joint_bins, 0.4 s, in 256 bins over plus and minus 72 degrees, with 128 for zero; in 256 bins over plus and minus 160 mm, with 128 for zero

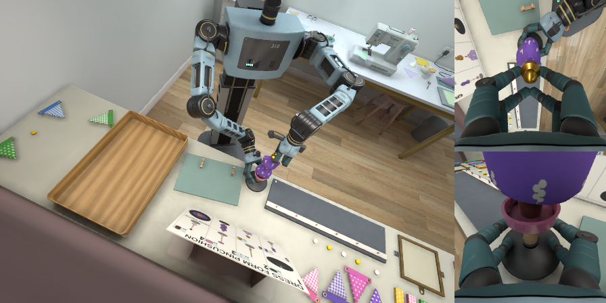R joints 59 12 -122 83 -23 -70 -146, 512 11 41, 92 21 -34, 23 -97 0, 59, tips 19 -38 131, 19 38 131, -19 38 131, -19 -37 131. L joints 92 13 -89 72 -89 93 -153, 523 28 268, 0 1 -100, -85 52 0, 22, tips 19 19 131, 19 -19 131, -19 -6 127, -19 6 127. Torso joints 778. Base. Camera 865 -350 937, -49 21 -85, 14 98 16

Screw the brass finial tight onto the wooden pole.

128 128 128 128 128 128 128 135 128 128 128 128 128 128 128 128 128 128 128 128 128 128 128 127 128 128 122 15 128 128 128 128 128 128 128 128 128 128 128 128 128 128 128 128
